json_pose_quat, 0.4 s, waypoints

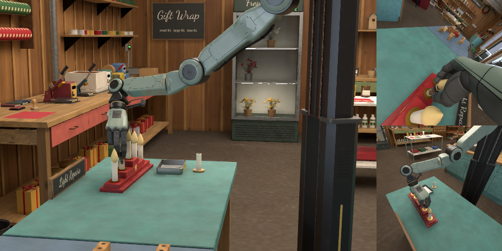R 611 -246 129, 0 0 -100, 16 99 0, 29, tips 19 33 148, 31 80 150, 8 81 150, -14 51 69. Camera 703 1741 567, -17 -97 -17, -98 17 0
{"arm": {"position": [0.611, -0.246, 0.129], "rotation": [0.002, -0.082, -0.997, -0.001], "gripper": 0.029, "thumb": [0.019, 0.033, 0.148], "index": [0.031, 0.080, 0.150], "middle": [0.008, 0.081, 0.150], "ring": [-0.014, 0.051, 0.069]}}

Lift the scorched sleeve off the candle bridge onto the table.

{"arm": {"position": [0.611, -0.246, 0.127], "rotation": [0.000, -0.087, -0.996, -0.002], "gripper": 0.031, "thumb": [0.020, 0.031, 0.148], "index": [0.031, 0.081, 0.150], "middle": [0.008, 0.082, 0.150], "ring": [-0.014, 0.049, 0.078]}}
